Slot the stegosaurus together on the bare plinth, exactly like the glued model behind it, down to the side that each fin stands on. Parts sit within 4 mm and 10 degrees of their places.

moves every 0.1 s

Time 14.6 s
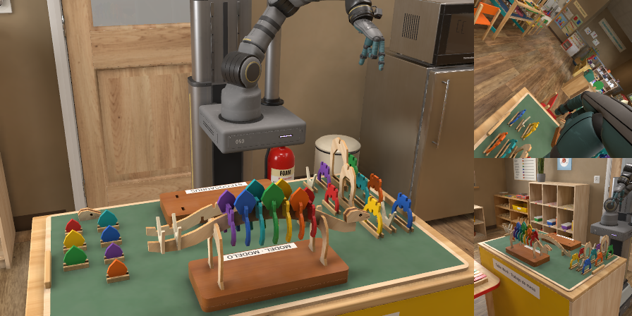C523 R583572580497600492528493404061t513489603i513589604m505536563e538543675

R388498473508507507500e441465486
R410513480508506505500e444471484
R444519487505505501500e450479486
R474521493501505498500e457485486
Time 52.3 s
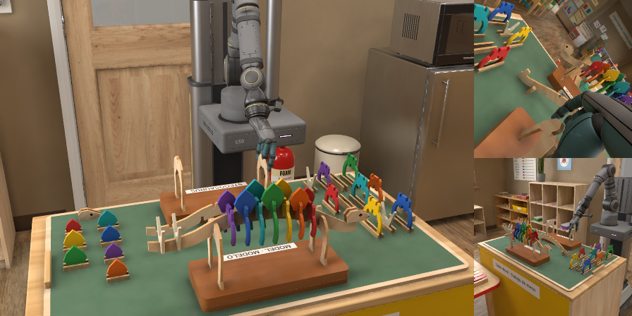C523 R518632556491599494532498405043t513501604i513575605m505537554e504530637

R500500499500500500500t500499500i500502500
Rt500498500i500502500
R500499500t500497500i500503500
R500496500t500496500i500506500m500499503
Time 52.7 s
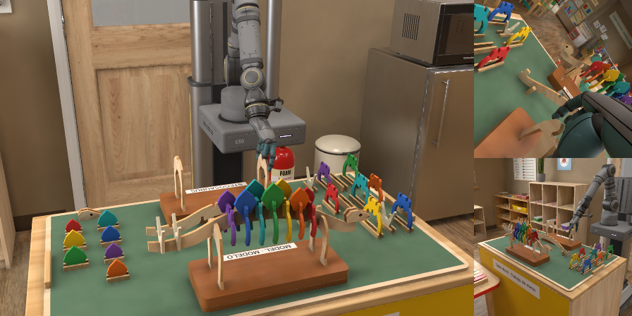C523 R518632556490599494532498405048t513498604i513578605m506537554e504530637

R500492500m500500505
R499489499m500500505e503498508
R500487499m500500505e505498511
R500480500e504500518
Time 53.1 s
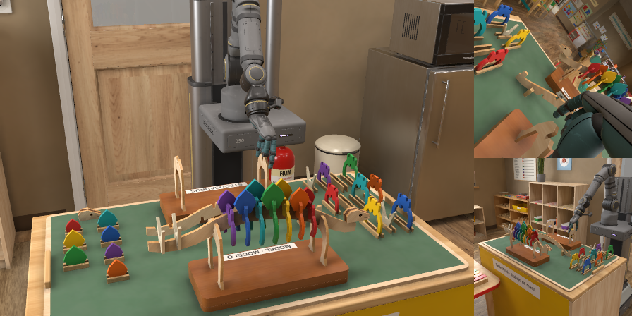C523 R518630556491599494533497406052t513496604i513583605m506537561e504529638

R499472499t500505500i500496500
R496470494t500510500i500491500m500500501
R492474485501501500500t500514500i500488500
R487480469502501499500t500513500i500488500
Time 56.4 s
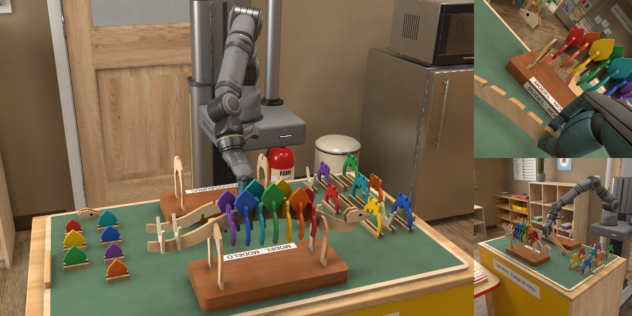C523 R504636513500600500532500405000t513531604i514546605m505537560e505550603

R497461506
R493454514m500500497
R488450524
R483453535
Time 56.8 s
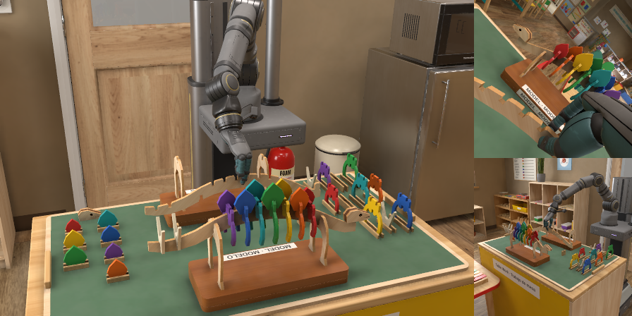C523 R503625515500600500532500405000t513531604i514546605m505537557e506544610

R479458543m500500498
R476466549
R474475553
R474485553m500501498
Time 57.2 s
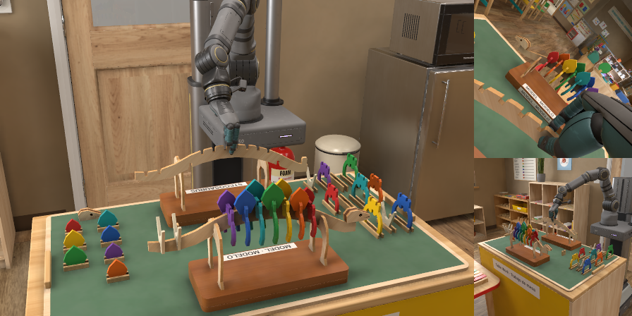C523 R495611531500600500532500405000t513531604i514546605m505537555e503534624

R476494550
R482504539
R487509526
R493509514
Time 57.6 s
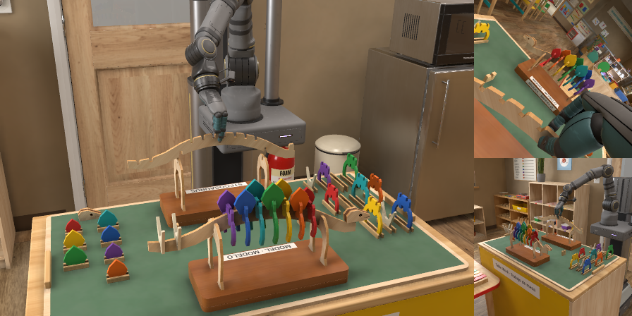C523 R489611544500600500532500405000t513531604i514546605m505538553e501530635

hold
hold
R499501500
hold
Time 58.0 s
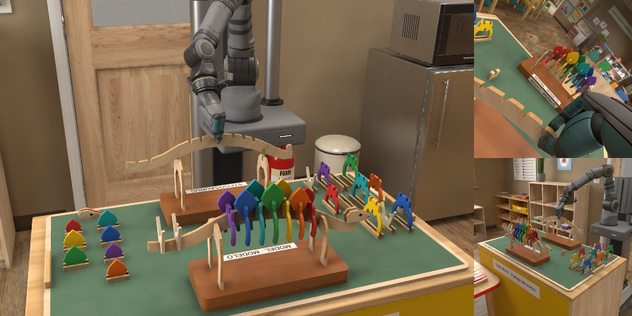C523 R488612546500600500532500405000t513531604i514546605m505538553e501530635

hold
R499502499499501500500
R499505500498502500500
R499507500497503499500
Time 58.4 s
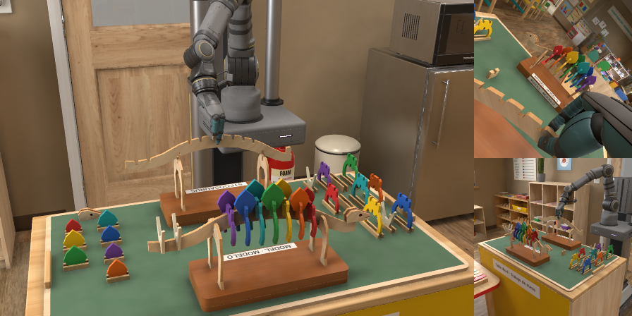C523 R488612546500600500532500405000t513531604i514546605m505538553e501530635

R499507500497503499500
R499507500497502499500
R500507500
hold
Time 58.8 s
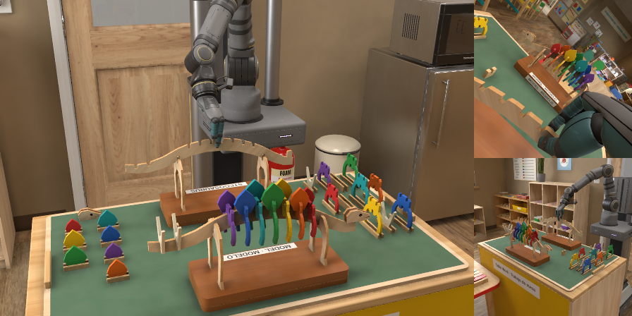C523 R487615546501600496529496404000t513531604i514546605m505538553e500530635

hold
hold
hold
R500500499
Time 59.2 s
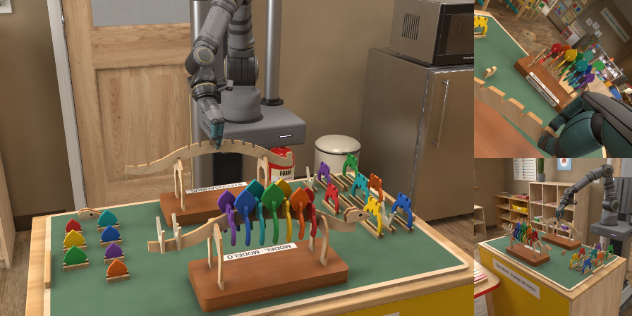C523 R487616546501600496529496404000t513531604i514546605m505538553e500530635

R500501499500500499500
R500503499
R500506499
R500507500
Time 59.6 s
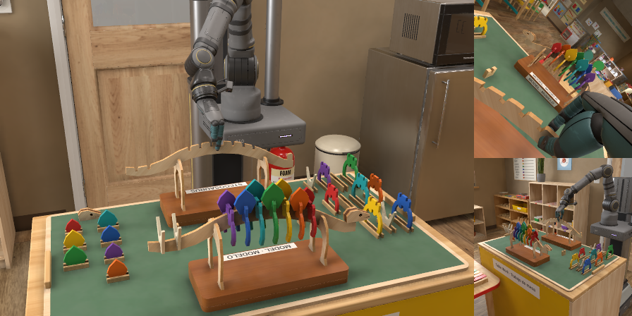C523 R487617546502600496529496404000t513531604i514546605m505538553e500531634

R500508500
R500508500
R500507499
hold
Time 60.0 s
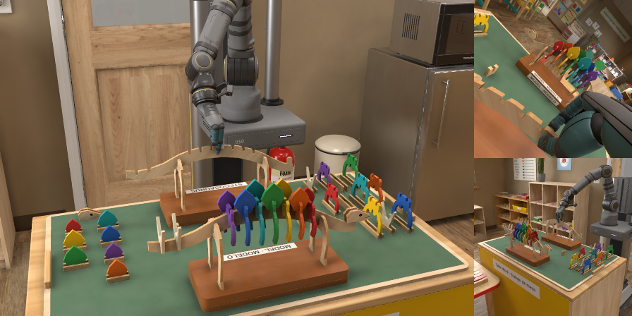C523 R488619546502600496529496404000t513531604i514546605m505538553e500531633

hold
hold
R499500500
hold
hold
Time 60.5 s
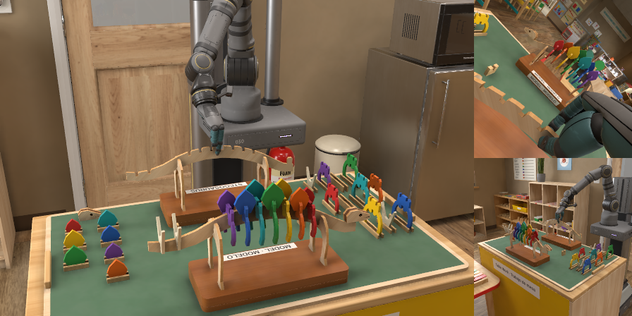C523 R487620546502600496529496404000t513531604i514546605m505538553e500531633

R500500500
hold
hold
Rt501503499i501497499
R500500499501499499500t500499500i500499500
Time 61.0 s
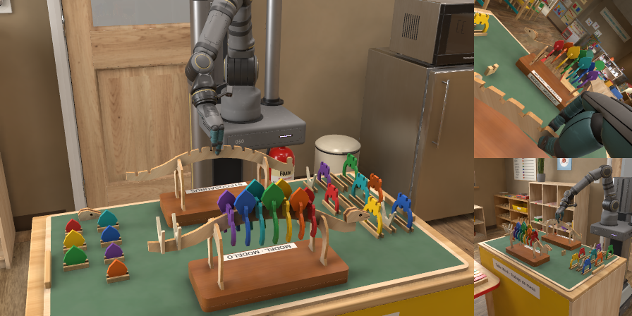C523 R487620546502600496529496404000t513531604i514546605m505538553e500531633

Ri500501500
R500500500500500500500t500499500i500502500
R500500500t500498500i500502500
R500499500t500497500i499503500
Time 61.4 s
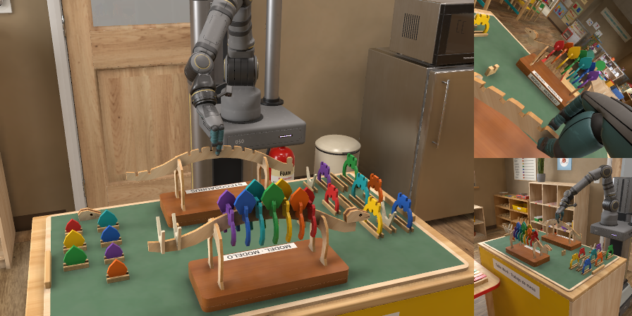C523 R487620546502600496529496404001t513529604i514548605m505538553e500531632

R500494500i499504500m500500501
R500488500t500498500i499504500m500500503
R500481500t500498500m500499505
R501477499t500497500i500503500m500499503
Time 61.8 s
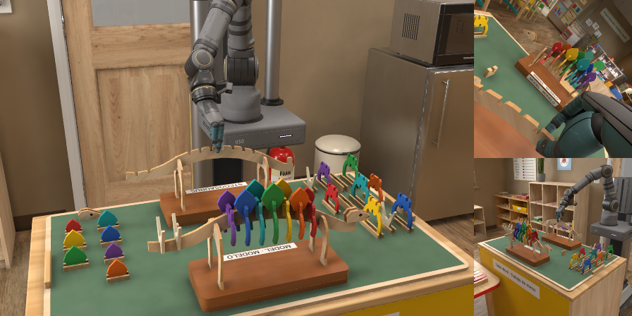C523 R487617546502600496529495404006t513527604i513552605m505538556e500531634

R507478499t500492500i500508500m500498504
R516480499t500487501i500513500m500499504
R532485501t500483500i500517500m500499503
R547489503501499500500t500486500i500513500m500501503
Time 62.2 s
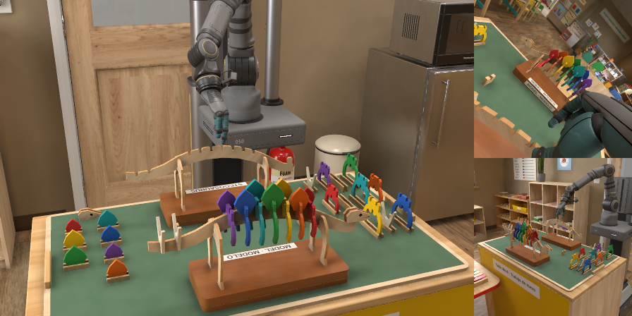C523 R492610546502600496529496404024t513514605i513565605m505536560e501529639

R559495505i500508500
R565499508
R568504511
R568507513501499500500
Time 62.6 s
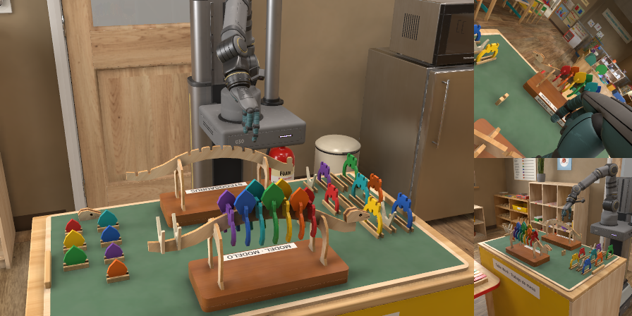C523 R511609548501600497530497405037t513506604i513573605m505537562e503529644

R567511516
R565514518501499500500
R564518522
R562521524501500500500
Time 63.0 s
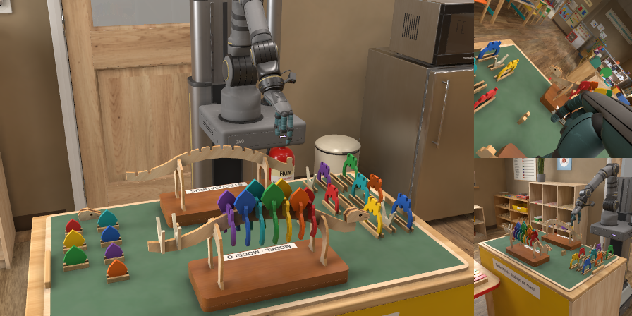C523 R529613553501600498530498405037t513506604i513573605m505537562e505528645

R559525528501500500500
R556527530501499500500
R551531534501499500500
R546535536
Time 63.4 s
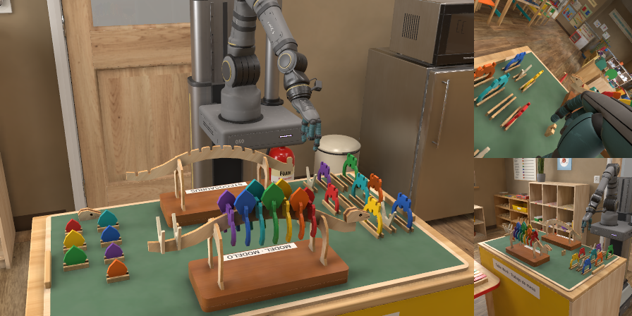C523 R550622564500600499531499405037t513506604i513573605m505537562e508529643

R539539537
R531541536
R522537529
R513530520
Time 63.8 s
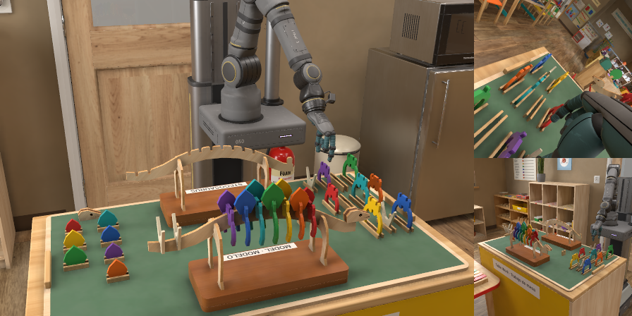C523 R561635575499600499532500405037t513506604i513573605m505537562e515530640

R507519511e515504495
hold
hold
hold
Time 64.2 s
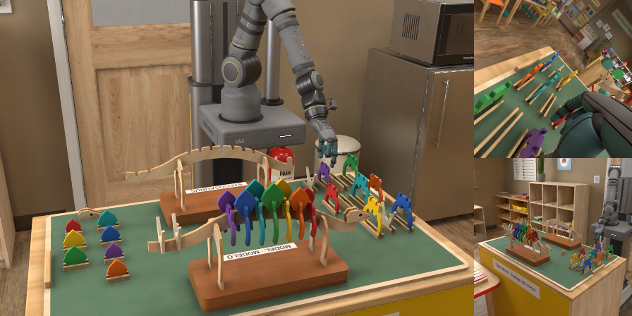C523 R563639578500600499532499405037t513506604i513573605m505537562e519531639

hold
R499500499
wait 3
R499506500
R499512500501500500500t500504500i500497500
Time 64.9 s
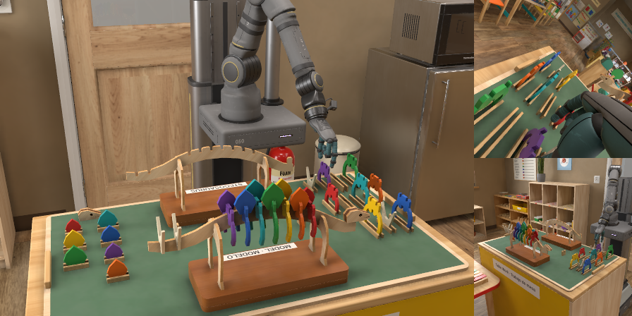C523 R562640578500600499531499405037t513506604i513573605m505537562e519531638

R499516500t500506500i500495500
R499515500t500506500
R499511500t500505500i500495500
Rt500504500i500495500
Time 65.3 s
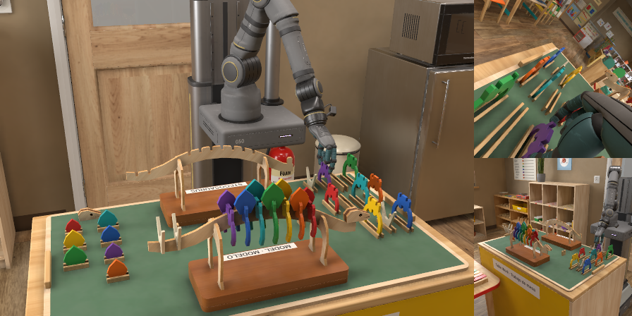C523 R562645578500600500531500405029t513511604i513568605m505537562e521533635

Rt500499500i500499500
Rt500504500i500495500m500500499
Rm500500497
Rt500506500i500494500
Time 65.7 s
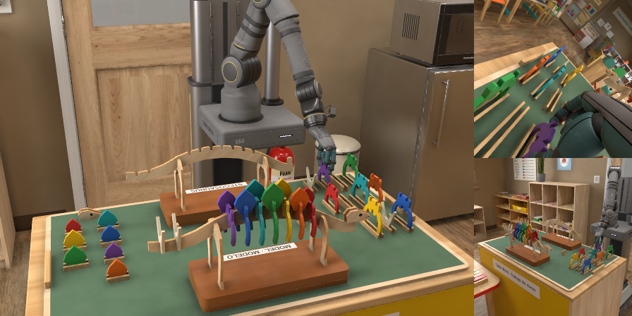C523 R562645579500600500531500405028t513512604i513567606m505537561e522533635

R500496499m500500497
R500490499m500500497
R499481496i501494499
R497474490t500506499m500500498
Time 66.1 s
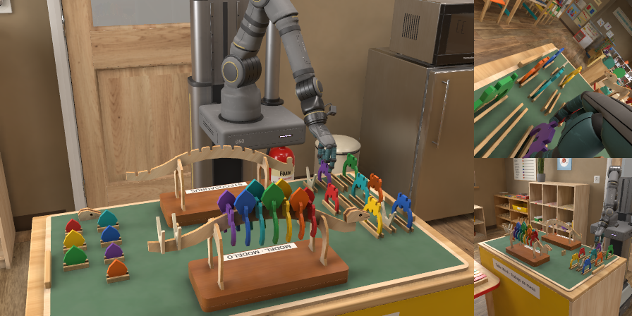C523 R562644578500600500531500405028t513512605i512567606m505537558e521532636

R493466480
R488459468
R481454460
R475451457
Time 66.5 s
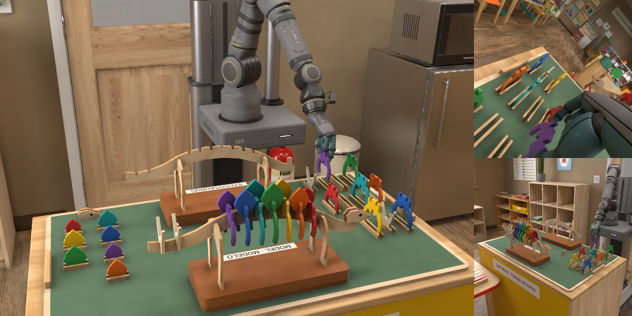C523 R559631570500600500531500405027t513512604i513567605m505537556e514530640

R469451457
R464451459
R459453462
R455455465
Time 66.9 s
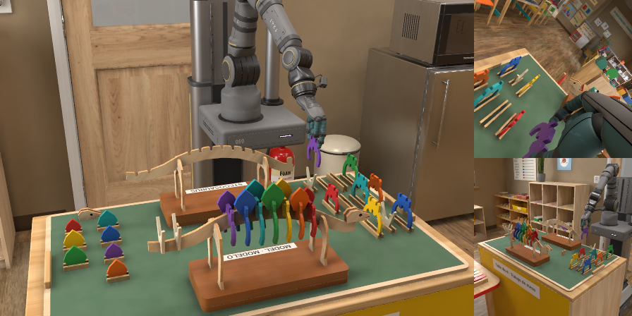C523 R549616557500600500531500405027t513512604i513567605m505537556e508529641

R451457467
R447460470
R443463474
R440466477
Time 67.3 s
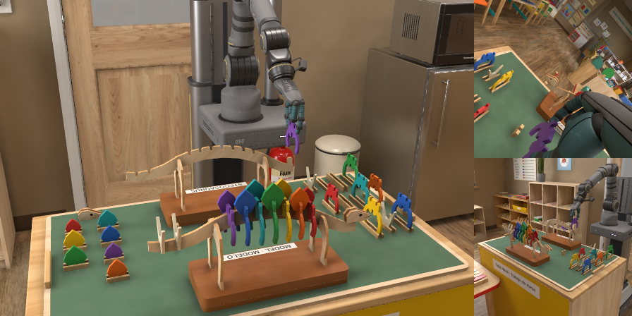C523 R532603547500600500531500405027t513512604i513567605m505537556e505529642

R437469480
R434472483
R432477486
R430482490500500501500
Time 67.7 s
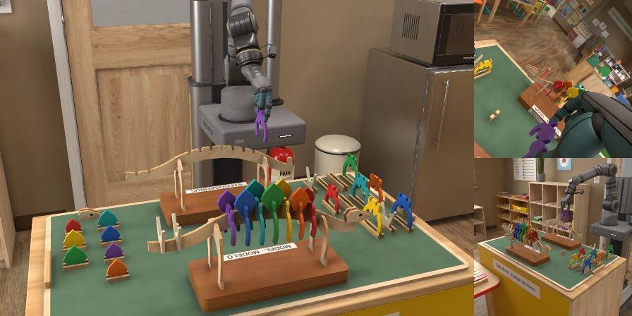C523 R512593541500600500531500405027t513512604i513567605m505537556e503529641

R429489493
R428496496
R430507498
R433518501
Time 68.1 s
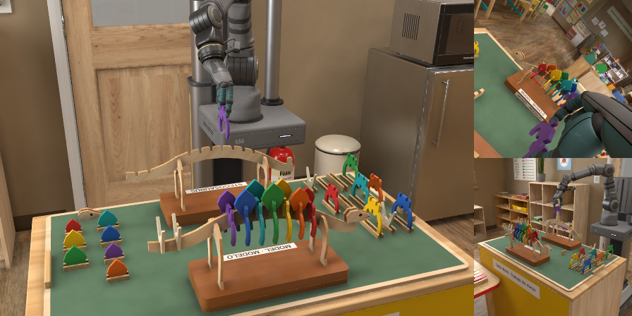C523 R490591539500600500531500405027t513512604i513567605m505537556e500530636

R441531503
R453543504
R468547503
R481543502
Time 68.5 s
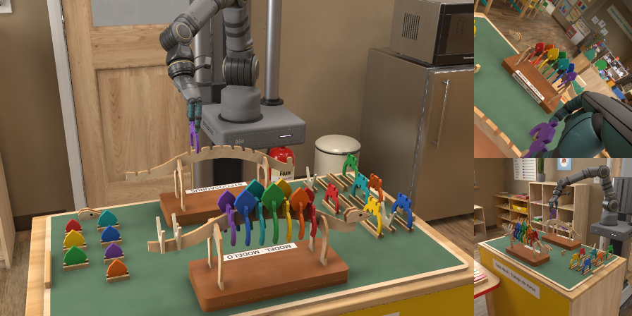C523 R474601539500600500532500405027t513512604i513567605m505537556e496532630

R491532501
hold
hold
R500502500
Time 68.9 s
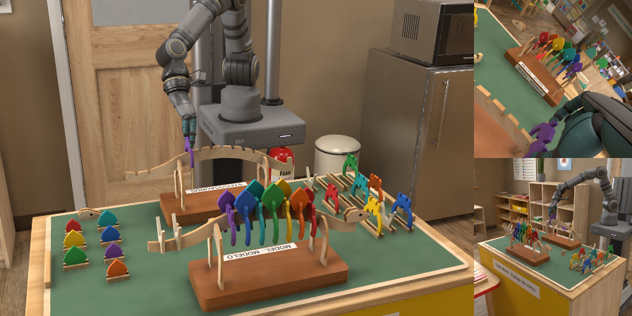C523 R471611540500600500531500405027t513512604i513567605m505537556e494534627

hold
hold
R500503500501500500500
R501505501501501500500
R501508501
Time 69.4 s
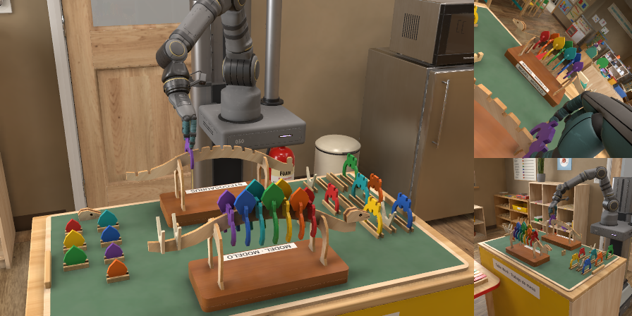C523 R471611540500600501531501405027t513512604i513567605m505537556e494534627

R501510500
R500510500
R500510500t501506500m500500499
R500508500
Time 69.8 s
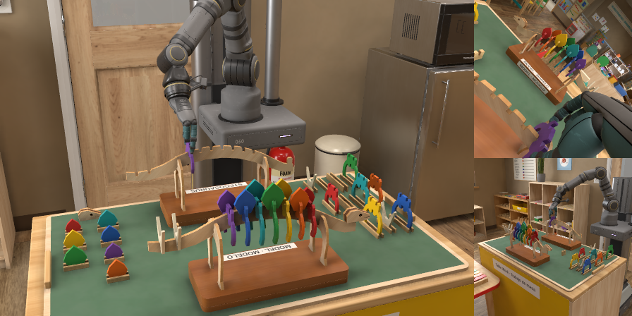C523 R471614540500600501530501405027t513512604i513567605m505537556e494534626

R500507500
R500505499
hold
hold
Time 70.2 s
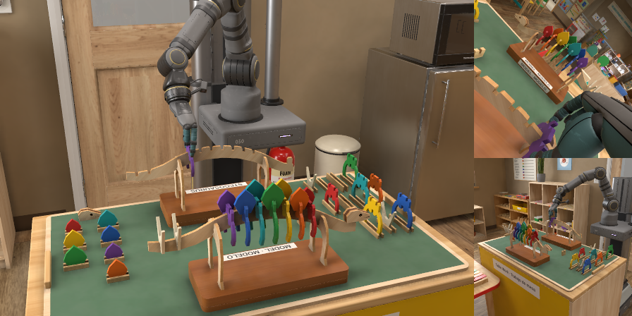C523 R471617540500600501531501405027t513512605i513567605m505537555e493535625

hold
Rt501504500i500496500
Rt500501500i500499500
Rt500499500i500501500
Rt500499500i500501500
Rt500498500i500502500
R500499500t500498500i500503500
R500495500t500495500i500505500m500500501
R500489500m500500504
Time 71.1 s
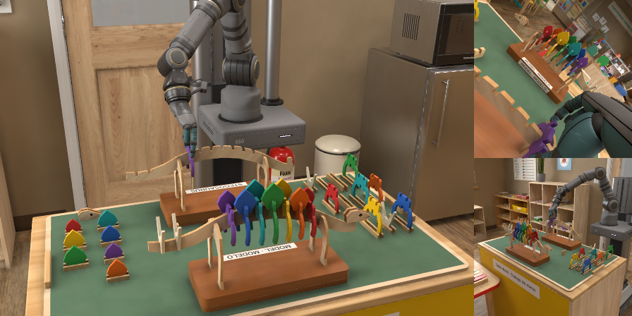C523 R471616540500600501530501405032t513509605i513570605m505537555e493534625

R500483500m500500505
R502479499m500500505
R509479498
R520480497
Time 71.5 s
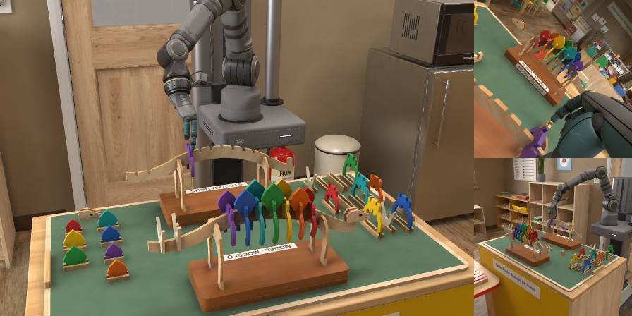C523 R472611540500600501530501405037t513505605i513573605m505537561e494533628

R537482495m500500501
R553483493
R566486492
R572489491
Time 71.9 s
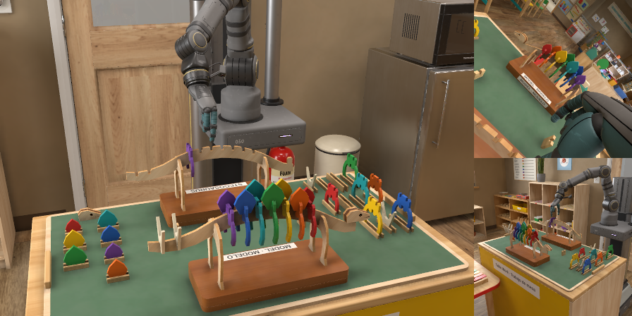C523 R486605538499600501530501405037t513505605i513573605m505537562e499531632

R575492491
R576495491
R577498491
R576500491
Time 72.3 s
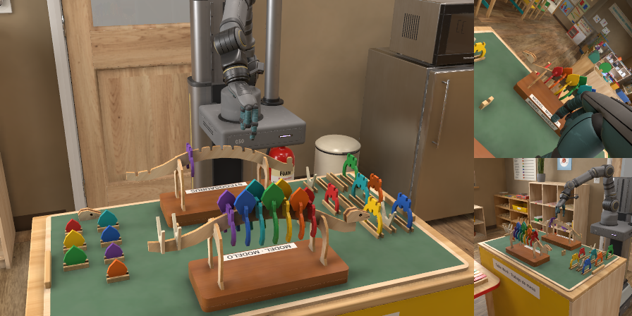C523 R507603536499600501530502405037t513505605i513573605m505537562e503531633

R576503490
R576505491499499499500
R576507490
R575510491
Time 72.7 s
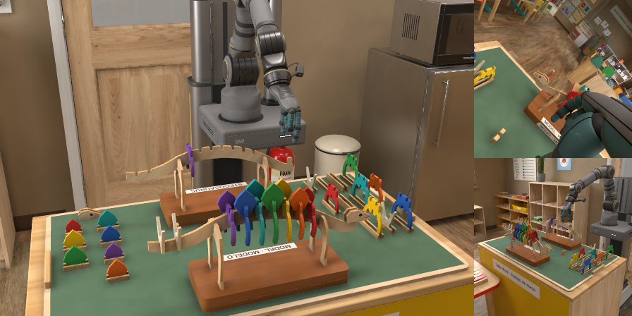C523 R534605533499600501531501405037t513505605i513573605m505537562e509532630

R575513491
R574516491
R574519492
R573522491
